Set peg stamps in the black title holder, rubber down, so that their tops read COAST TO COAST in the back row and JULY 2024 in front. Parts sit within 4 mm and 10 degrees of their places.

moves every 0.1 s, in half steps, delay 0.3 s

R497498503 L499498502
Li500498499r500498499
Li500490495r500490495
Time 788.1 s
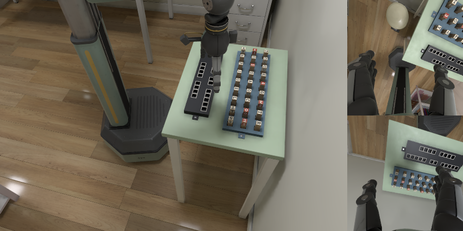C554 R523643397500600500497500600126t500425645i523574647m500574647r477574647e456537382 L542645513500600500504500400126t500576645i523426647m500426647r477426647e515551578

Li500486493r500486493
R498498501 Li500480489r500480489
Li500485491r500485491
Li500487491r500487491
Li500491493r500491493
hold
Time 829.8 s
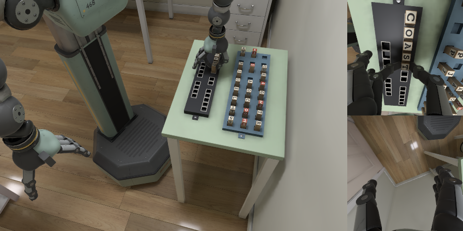C554 R419643318500600500561500579126t500425645i523574647m500574647r477574647e358538349 L532691453498600501596502473012t500516644i523423645m500486646r477421645e549583514

hold
L499500502t500496499m500506498
L499502502t500499500m500501500
Lt500501500m500499500
hold
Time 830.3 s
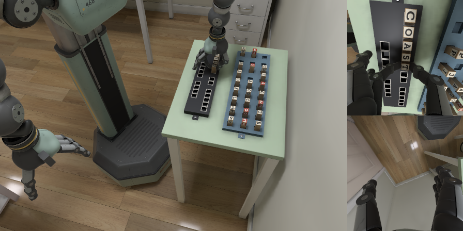C554 R419643318500600500561500579126t500425645i523574647m500574647r477574647e358537349 L532692452499600500596502473012t500516644i523423645m500486646r477421645e549583514

Lt500501500m500499500
Lt500502500i500498499m500499500r500498499
L499498502t500506500i500495498m500495500r500496498
L499492502t500510500i500486493m500491500r500486492
L501478502t500511500i500485492m500488500r500486492
L500466500500502500500t500509500i500487492r500487491
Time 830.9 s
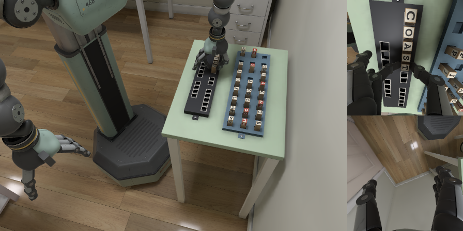C554 R419643318500600500561500579126t500425645i523574647m500574647r477574647e358537349 L532692452499600501596502473017t500518645i523422644m500483646r477421645e549583513

L502458491500510500500i500488491r500489492
L505458478500518500500i500491493r500491493
L507472463500530500500i500493495r500493495
L511486447500544500500
L514494434499554498500i500499499
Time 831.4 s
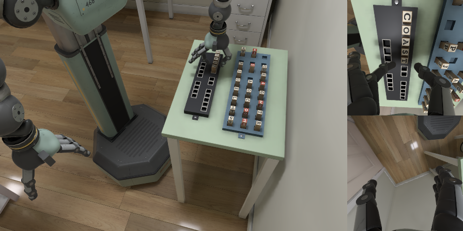C554 R419643318500600500561500579126t500425645i523574647m500574647r477574647e358537349 L532685451498600500595502468041t500530645i523403633m500471646r477402633e549580514

L514496428499560498500r500498498
L514498428500560500500i500498498
L514498428498560501500
L514500428498562499500
L514500428498562499500
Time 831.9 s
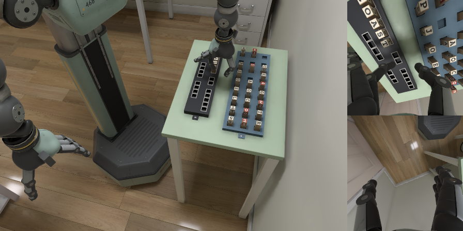C554 R419643318500600500561500579126t500425645i523574647m500574647r477574647e358537349 L536682434499600501570501429042t500531645i523400631m500471646r477399631e548577500

L514502428498560501500e479492427
L514504428498560501500e474492424
L515504430498560499500
L514504434498556499500
L510504446498548499500
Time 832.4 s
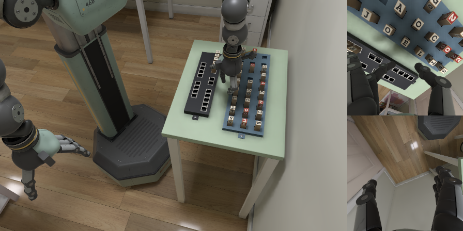C554 R419643318500600500561500579126t500425645i523574647m500574647r477574647e358537349 L540682416499600501526501403042t500531645i523399631m500471646r477399631e544575480

L510506458498538499500
L506506476498524501500
L503506487500514500500
L501504496
hold
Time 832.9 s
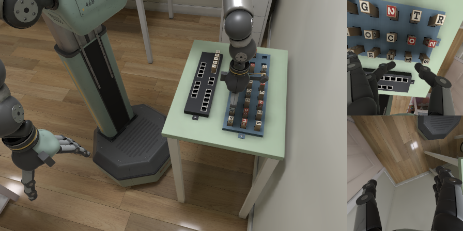C554 R419643318500600500561500579126t500425645i523574647m500574647r477574647e358537349 L543684399500600500478500402042t500531645i523399631m500471646r477399631e537575464

hold
L497508503t500498500i500498498m500501500r500498498
L497518503t500495500m500504500
L499522502t500492500m500508500
L499520502t500489500m500510500r500498498
L499516502t500488500m500511500
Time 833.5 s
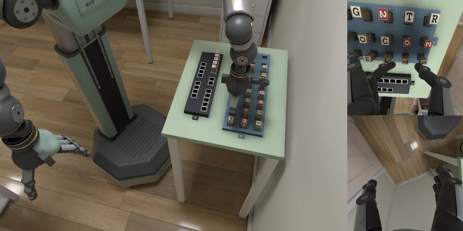C554 R419643318500600500561500579126t500425645i523574647m500574647r477574647e358537349 L544685397500600500472500404042t500531645i523399631m500471646r477399631e536576461

L499512504t500498500m500502500r500498498
L499508504t500495499i500499499m500507498r500500499
Lt500498500i500497497m500501500r500498498
L501500502t500496500i500497497m500503501r500497497
L501496502t500499500m500499501
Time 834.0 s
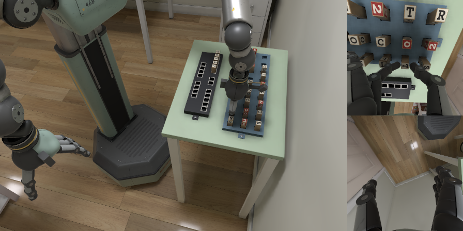C554 R419643318500600500561500579126t500425645i523574647m500574647r477574647e358537349 L543691397500600500472500404019t500519645i523400632m500482646r477400631e535580460

L499488502t500497499i500498498m500505498r500497498
L499478502t500494498i500501501m500510496r500501500
L501460502t500493497i500505504m500511495r500505504
L499444504500498500500t500492497i500506505m500511496r500506505
L497436511500492500500i500506505r500506505
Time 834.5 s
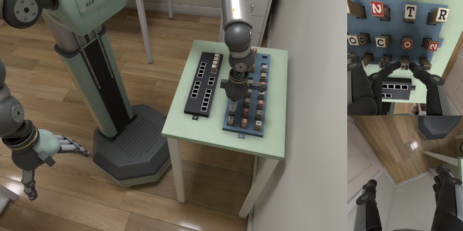C554 R419643318500600500561500579126t500425645i523574647m500574647r477574647e358537349 L543691397500600500472500404015t500517645i523401632m500484646r477401632e535579461

L493444522500482500500i500505504r500507505
L490464534500468500500i500504503
L488482547500456500500
L482492557500448500500r500503502
L481494561500442500500
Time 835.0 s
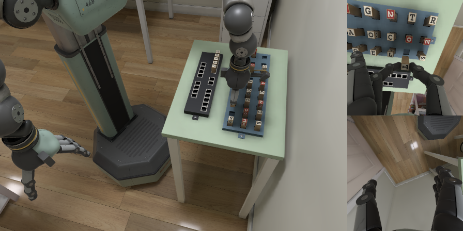C554 R419643318500600500561500579126t500425645i523574647m500574647r477574647e358537349 L543678398501600500478500402013t500516644i523408638m500485645r477408638e537571465

L479496563501440502500e520504551
L479496561501440502500
L479498563500438500500
L481500563500438500500
L481502561500438500500
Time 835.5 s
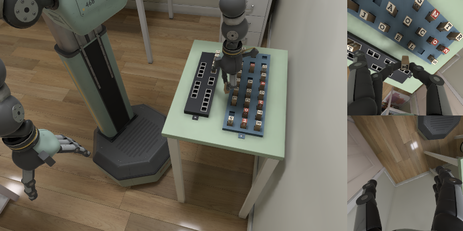C554 R419643318500600500561500579126t500425645i523574647m500574647r477574647e358537349 L539675411501600500522499402013t500516644i523410640m500485646r477412641e543571479

L479504563501438502500
L479506561501440502500
L482506557500444500500e504506540
L484506548500452500500e502506532
L489506538500464500500
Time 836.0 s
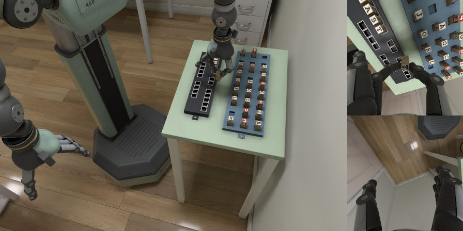C554 R419643318500600500561500579126t500425645i523574647m500574647r477574647e358537349 L533675429500600500576499435013t500516644i523411640m500485646r477413641e548574495

L493510527501476502500
L496508516501486502500
L498504507
hold
L499500502
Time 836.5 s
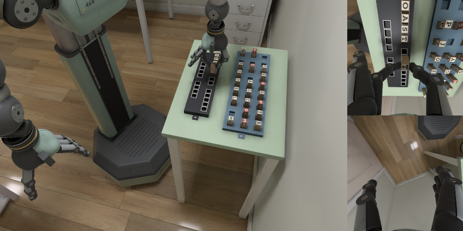C554 R419643318500600500561500579126t500425645i523574647m500574647r477574647e358537349 L529678440500600500595500469013t500516644i523411640m500485646r477413641e549577505

hold
hold
L499508502
L499518504
L501528504499500498500
L501532502
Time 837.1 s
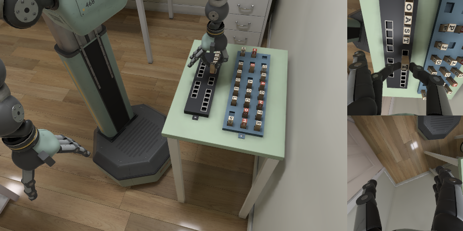C554 R419643318500600500561500579126t500425645i523574647m500574647r477574647e358537349 L529678441500600500596500472013t500516644i523411640m500485646r477413641e549577505

L498530501500500500500
L499524502
L499520502
L499516502
L501514502
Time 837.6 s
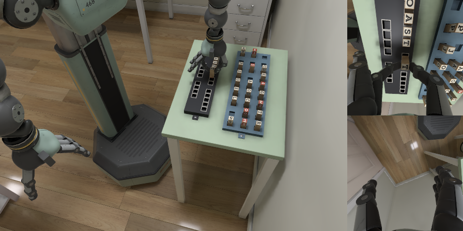C554 R419643318500600500561500579126t500425645i523574647m500574647r477574647e358537349 L529686441500600500596500472013t500516644i523411640m500485646r477413641e549582504

L501514502
L499512502
L499508502
hold
L501500502
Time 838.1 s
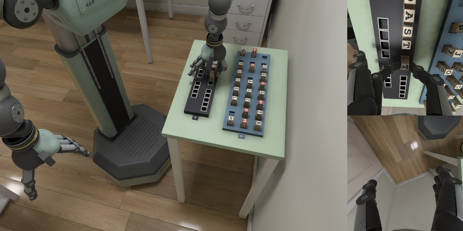C554 R419643318500600500561500579126t500425645i523574647m500574647r477574647e358537349 L529691441500600500596500472013t500516644i523411640m500485646r477413641e549585503

R499498502
hold
Lt500494498m500508498
L499500502t500498499m500503499
Lt500501500m500500499
Lm500499500
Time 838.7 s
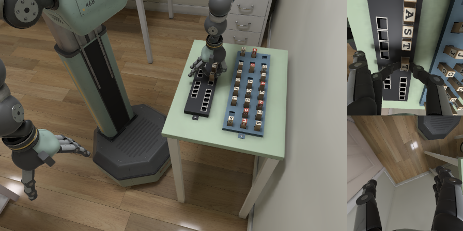C554 R419643318500600500561500579126t500425645i523574647m500574647r477574647e358537349 L529692441500600500596500472013t500516644i523411640m500485646r477413641e549586502

Lt500501500
Lt500501500m500499500
Lt500503500m500497500
Lt500509500i500496497m500493500r500495497
L501494502t500511500i500494496m500489500r500492494
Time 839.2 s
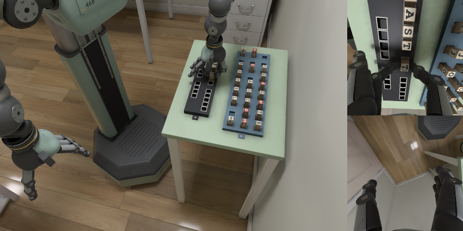C554 R419643318500600500561500579126t500425645i523574647m500574647r477574647e358537349 L529692441500600500596500472016t500517644i523411640m500484646r477413641e549586502

L501478502t500511500m500490500r500489492
L502464501i500491493r500489492
L515454496i500492493r500492493e498470499
L534456487i500494495m500498501e499466496
L562472475i500496496r500496496
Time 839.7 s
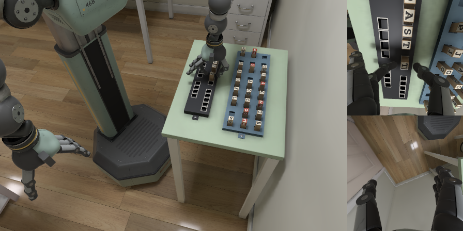C554 R419643318500600500561500579126t500425645i523574647m500574647r477574647e358537349 L529689441500600500596500472037t500528645i523406636m500473646r477404635e549585503

L583492468r500496496
L583504468r500496496
L571508471i500497498
L545512482i500498498
L527512491i500496496
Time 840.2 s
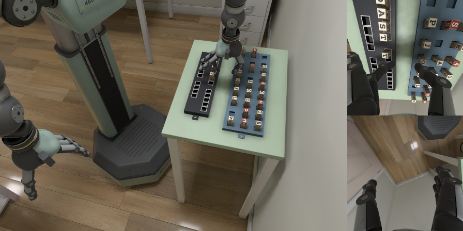C554 R419643318500600500561500579126t500425645i523574647m500574647r477574647e358536348 L544682435500600500596500472043t500531645i523401632m500470647r477402633e549579502

L510508499i500498498r500496496
hold
hold
hold
L499508502t500497501m500504500r500495495
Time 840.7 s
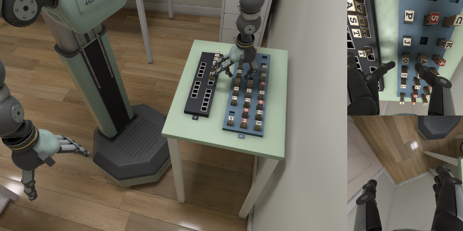C554 R419643318500600500561500579126t500425645i523574647m500574647r477574647e358536348 L553685431500600500596500471043t500531645i523398629m500470647r477402633e548581497

L499518502t500494501m500507500
L499522502t500491500m500510500
L501520502t500489500m500511500
L499518502t500494500m500505500
L499514502t500495499i500502501m500506498r500496497
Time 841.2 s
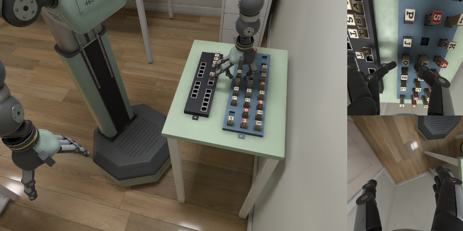C554 R419643318500600500561500579126t500425645i523574647m500574647r477574647e358536348 L553688431500600500596500472035t500528645i523398629m500475647r477402633e548582497

Lt500499500i500499500m500502500r500495496
L499502502t500496500m500504500
Lt500498500i500499499m500502500r500498498
Lt500494498i500503503m500508497r500501501
L501490502t500499500i500500501m500501500r500499499
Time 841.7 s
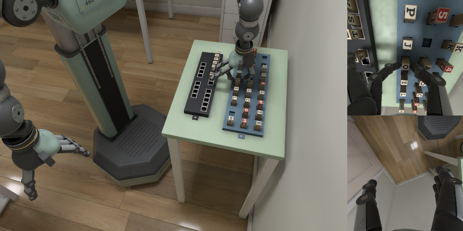C554 R419643318500600500561500579126t500425645i523574647m500574647r477574647e358536348 L553692431500600500596500472018t500520645i523398629m500484646r477399631e548585496

L501478502t500497499i500501501m500504499r500499499
L499458502t500494498i500504503m500509497r500501501
L497442503t500491497i500506505m500513495r500505504
L481434507t500492497i500506505r500507506
L461438510t500492497i500504503r500507506
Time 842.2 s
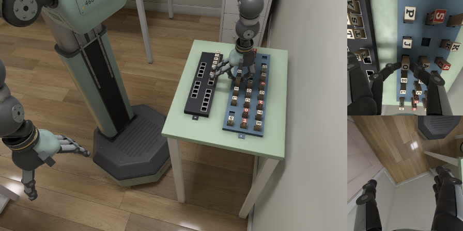C554 R419643318500600500561500579126t500425645i523574647m500574647r477574647e358536348 L553689431500600500596500471014t500518645i523400631m500486646r477400631e548584496

L433460513i500504502r500507505e499472511
L411484517i500503502e498472501
L410502518i500504502e497482490
L424508516i500506504e499496488
L449516511
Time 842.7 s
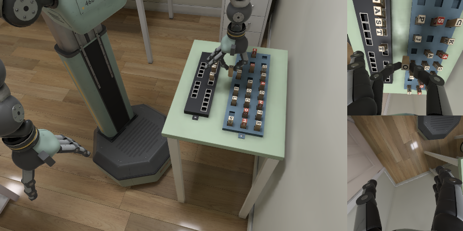C554 R419643318500600500561500579126t500425645i523574647m500574647r477574647e358536348 L542675433500600500596499472012t500517644i523410639m500486646r477410639e548576500

L471516508
L487512506
Li500499499r500497498
hold
hold
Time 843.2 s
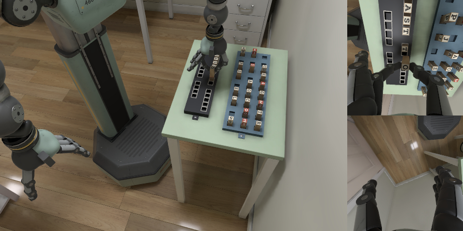C554 R419643318500600500561500579126t500425645i523574647m500574647r477574647e358536348 L527678435500600500596500472012t500517644i523416643m500486646r477414642e548575498

L499506502i500502501
L499518502501500502500
L499528504
L499534504i500503501
L499532502
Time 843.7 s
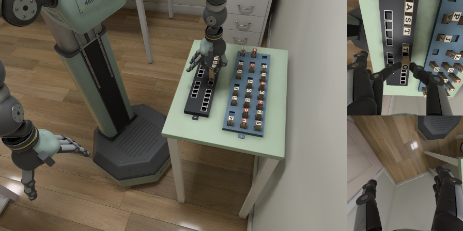C554 R419643318500600500561500579126t500425645i523574647m500574647r477574647e358536348 L527679436500600500596500472012t500517644i523415642m500486646r477414642e548576498

L499524502498500501500
L499518502i500503501
L501516502
L501514502
L501514502
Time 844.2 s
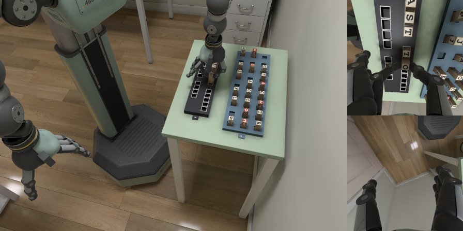C554 R419643318500600500561500579126t500425645i523574647m500574647r477574647e358536348 L527687436499600500596501472012t500517644i523419644m500486646r477414642e548581497

L499512502
L499508502
L499504502
hold
hold
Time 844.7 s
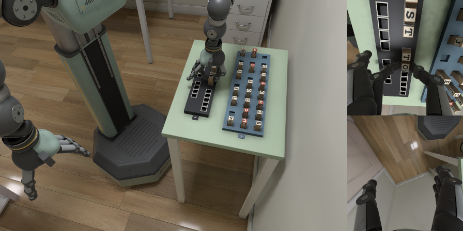C554 R419643318500600500561500579126t500425645i523574647m500574647r477574647e358536348 L527691436499600500596501472012t500517644i523422645m500486646r477414642e548583496

Lt500496499m500506498r500499499
L501502502t500501500m500501500r500499500
Lm500499500
Lt500501500r500499499
Lt500501500m500499500
Lt500501500i500498499m500498500
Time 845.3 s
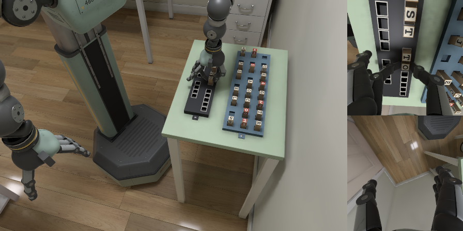C554 R419643318500600500561500579126t500425645i523574647m500574647r477574647e358536348 L527692436499600500596501472013t500517644i523422645m500486646r477415642e548584496

L499496502t500505500i500497499m500494500
L499492502t500509500i500488493m500491500r500491494
L501480502t500511500i500484490m500488500r500487491
L502466501t500509500i500484490
L507456496i500487491m500494500r500492493e497468497
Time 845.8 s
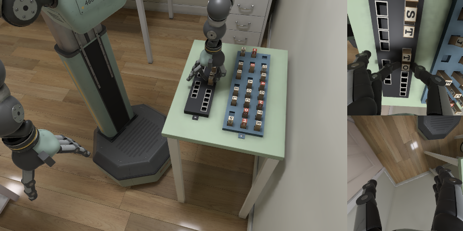C554 R419643318500600500561500579126t500425645i523574647m500574647r477574647e358536348 L527692436499600500596501472021t500521645i523419644m500482646r477414641e548584496

L517458485r500495495
L530470471i500495496
L541486460
L551496449r500493494
L556498444499500498500
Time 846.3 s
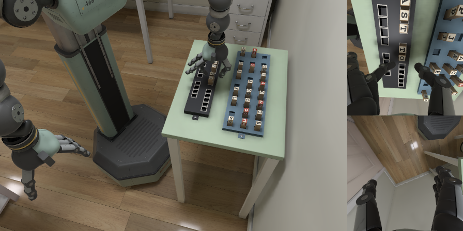C554 R419643318500600500561500579126t500425645i523574647m500574647r477574647e358537349 L529684434499600500596501472042t500530645i523401632m500471646r477402633e548578496

L559500441r500496496
L557502443
L558504445
L553506449499500498500
L546506455e481506445
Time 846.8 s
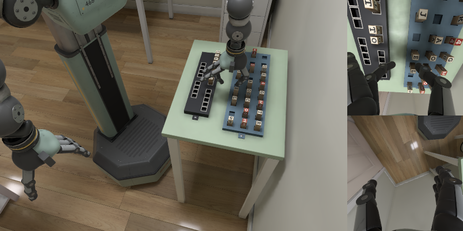C554 R419643318500600500561500579126t500425645i523574647m500574647r477574647e358536349 L545682418499600500596501472042t500531645i523397629m500471646r477398629e546578486

L534508466
L524510479
L512510491
hold
L501500502
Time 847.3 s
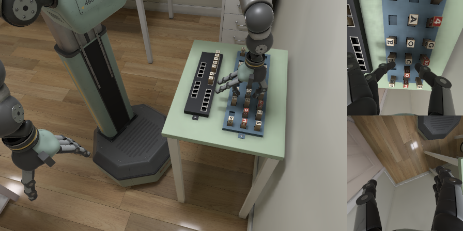C554 R419643318500600500561500579126t500425645i523574647m500574647r477574647e358536348 L557684406500600500596500472042t500531645i523397629m500471646r477398629e542580472

hold
hold
L501508502t500499500m500501500
L501516504t500495500m500505500
L501520504t500492500m500508500
L499520502t500489500m500511500
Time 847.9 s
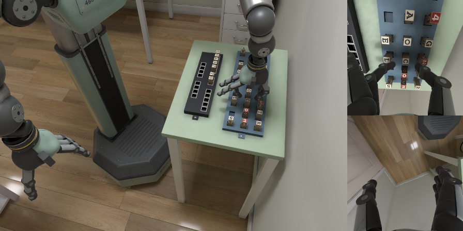C554 R419643318500600500561500579126t500425645i523574647m500574647r477574647e358536348 L558685404500600500596500472042t500531645i523397629m500471646r477398629e541581470

L499516502t500488500m500512500
L499512502t500497499m500504499r500501501
L499506504t500494498i500503502m500509497r500503503
L499502504t500498500i500500499m500502500r500499500
Lt500497501i500499499m500502501
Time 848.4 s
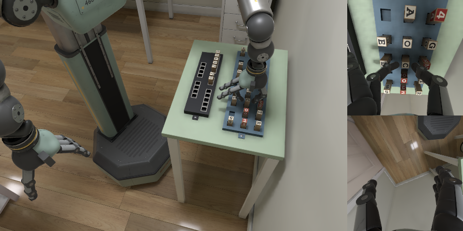C554 R419643318500600500561500579126t500425645i523574647m500574647r477574647e358536348 L558690404500600500596500472022t500521645i523397629m500481647r477398629e540585468

Lt500501500r500499499
L499490502t500498499i500502502m500506498r500502502
L501478502t500494497i500506505m500511495r500505504
L501460502i500506505r500507506
L497444505t500492498i500506505m500511496r500507506
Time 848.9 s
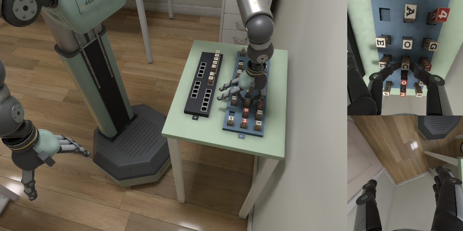C554 R419643318500600500561500579126t500425645i523574647m500574647r477574647e358536348 L558692404500600500596500472015t500518645i523397629m500485647r477398630e540585468

L488436509t500492498i500506505r500506505
L475438517i500507505r500506504
L456460530i500507505
L440482539i500507504r500503502e512482536
L427494546i500507504r500504503
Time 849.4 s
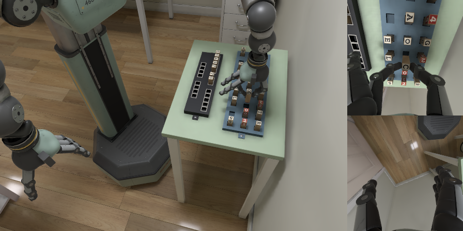C554 R419643318500600500561500579126t500425645i523574647m500574647r477574647e358536348 L557680405500600500596499472013t500517644i523405635m500487646r477407637e541578472

L420496548
L420500550i500506503r500502501
L423506547r500499499
L436508540
L449510532i500504502
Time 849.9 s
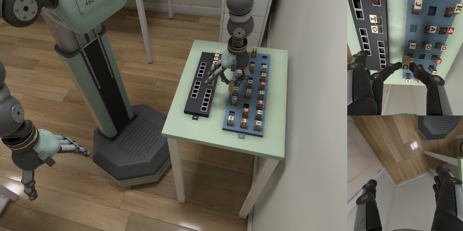C554 R419643318500600500561500579126t500425645i523574647m500574647r477574647e358536348 L543675413501600500596499472013t500517644i523414641m500487646r477412641e545574482

L469512523e500504500
L481512513
L491506506
hold
hold
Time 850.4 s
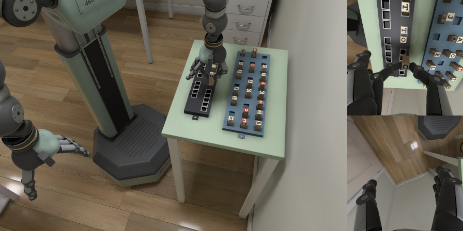C554 R419643318500600500561500579126t500425645i523574647m500574647r477574647e358536348 L525677424500600500596500472013t500517644i523421645m500486646r477416643e546575487

L499508502
L499518502
L497528503
L499532502
L501530502
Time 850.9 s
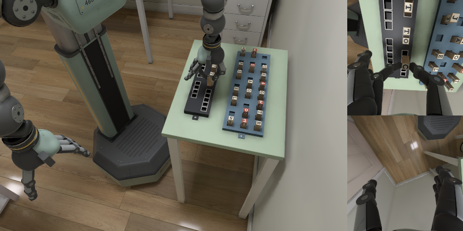C554 R419643318500600500561500579126t500425645i523574647m500574647r477574647e358536348 L524679424500600500596500472013t500517644i523422645m500486646r477416643e546576487

L499522502
L499518502
L501516502
L499516502
L499514502
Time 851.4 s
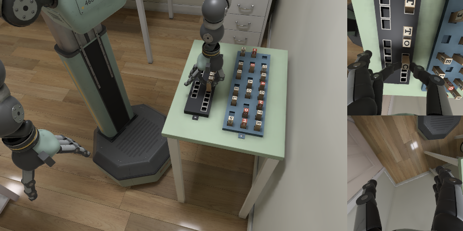C554 R419643318500600500561500579126t500425645i523574647m500574647r477574647e358536348 L524687424500600500596500472013t500517644i523422645m500486646r477416643e546581485

L499510502
L501508502
hold
L499500504
hold
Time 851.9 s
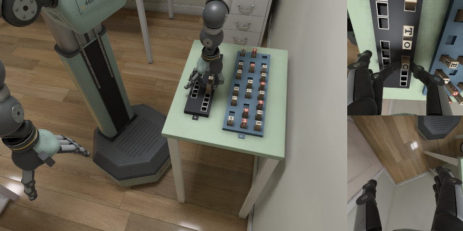C554 R419643318500600500561500579126t500425645i523574647m500574647r477574647e358536348 L524691424500600500596500472013t500517644i523422645m500486646r477416643e546584485

hold
L501500502t500495498m500509496r500496498
L501502502t500498500m500503499r500499499
Lt500501500m500499500r500501500
Lr500501501
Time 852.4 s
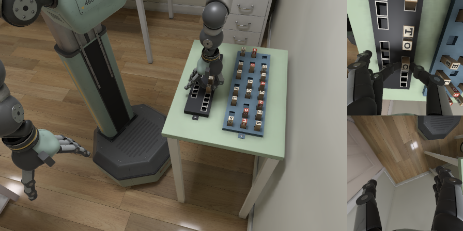C554 R419643318500600500561500579126t500425645i523574647m500574647r477574647e358536348 L524692424500600500596500472013t500517644i523422645m500486646r477416643e546584485

Lt500501500m500499500r500503502
Lt500501500m500499500
L499496502t500504500i500496498m500496500r500497498
L499492502t500508500i500489494m500492500r500490494
L499478502t500511500i500486492m500489500
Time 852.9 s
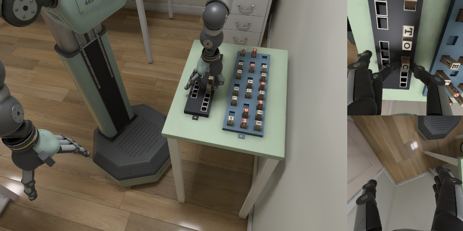C554 R419643318500600500561500579126t500425645i523574647m500574647r477574647e358536348 L524692424500600500596500472016t500518645i523422645m500485646r477416643e546585485

L501466502500498500500t500510500i500484490m500489500r500490493
L508458500500490500500i500487491r500492494
L516458500500482500500i500490492r500492494
L526472497500470500500r500493494e503484510
L536486495500456500500r500495495e501492504
